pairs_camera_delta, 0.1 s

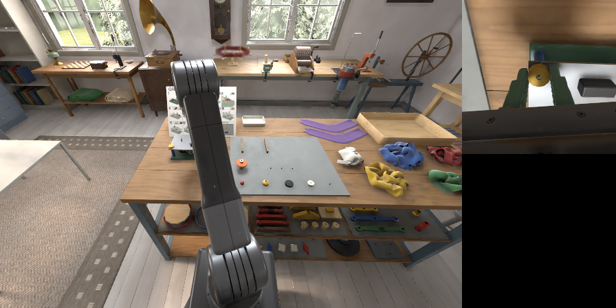R -116 -42 941, 0 75 66, -100 7 -7, 27. Base. Head 3 41. Camera 679, 0 -75 -66

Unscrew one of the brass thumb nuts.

position x=-1 y=+0 z=+0 rotation rx=-0.1 ry=+0.4 rz=+0.3 grip=+15 | base forward=+0 left=+0 turn_left=+0.0 | head pan=-0.1 tilt=+0.0
